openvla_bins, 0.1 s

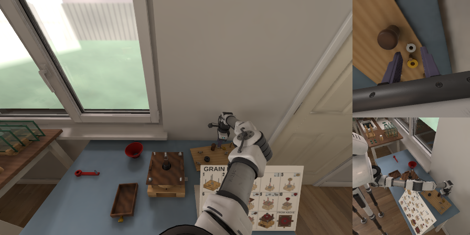R 304 179 873, 0 80 60, 17 -59 79, 35. Base. Camera 722, 0 -80 -60

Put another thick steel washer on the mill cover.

129 133 132 128 128 128 80 128 128 128
